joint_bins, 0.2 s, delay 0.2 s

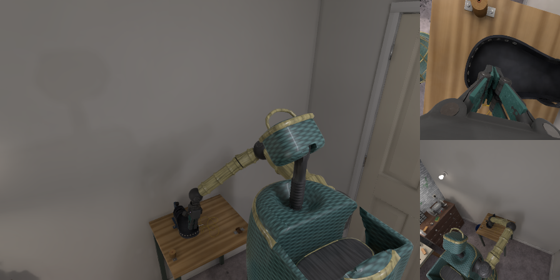R joints 94 7 55 87 -80 -46 -15, 718 167 101, 0 18 -98, 100 -1 0, 2. Torso joints 790. Camera -470 522 1313, 82 -35 -45, -42 -91 -5

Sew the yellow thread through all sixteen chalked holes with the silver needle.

129 128 128 129 129 128 128 27 128
